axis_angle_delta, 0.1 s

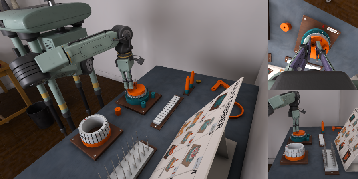R 526 51 105, 0 0 -100, -37 93 0, 13. Base. Camera 983 -438 516, -55 62 -55, 79 60 -11

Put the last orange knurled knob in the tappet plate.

position: 0.0 0.0 -0.1; rotation: 0.00 0.00 -1.00 30.5; gripper: 0.7
base: 0.0 0.0 0.0
